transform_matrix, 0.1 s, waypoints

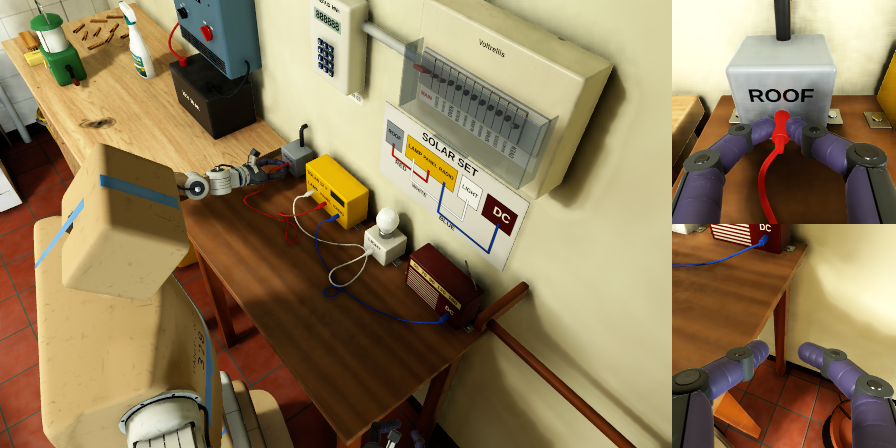R 418 -290 116, 69 50 -53, 57 -82 -2, 22, tips 0 -20 146, 0 19 146. L 471 612 39, 90 30 -31, 31 -95 0, 5, tips 0 9 145, 0 -13 146. Base. Camera 145 -583 1140, 26 61 -75, 92 -39 0
right matrix: 0.439 0.574 0.691 0.418 0.288 -0.819 0.496 -0.290 0.851 -0.018 -0.525 0.116; gripper: 0.022; thumb: 0.000 -0.020 0.146; index: 0.000 0.019 0.146
left matrix: 0.291 0.314 0.904 0.471 0.098 -0.950 0.298 0.612 0.952 0.002 -0.307 0.039; gripper: 0.005; thumb: 0.000 0.009 0.145; index: 0.000 -0.013 0.146
base: 0.000 0.000 0.000

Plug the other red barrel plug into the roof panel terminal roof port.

right matrix: 0.442 0.567 0.695 0.420 0.283 -0.824 0.491 -0.289 0.851 -0.020 -0.524 0.115; thumb: 0.000 -0.019 0.146; index: 0.000 0.019 0.147
left matrix: 0.289 0.310 0.906 0.470 0.093 -0.951 0.296 0.611 0.953 -0.001 -0.304 0.038; gripper: 0.012; thumb: 0.000 0.014 0.145; index: 0.000 -0.017 0.147
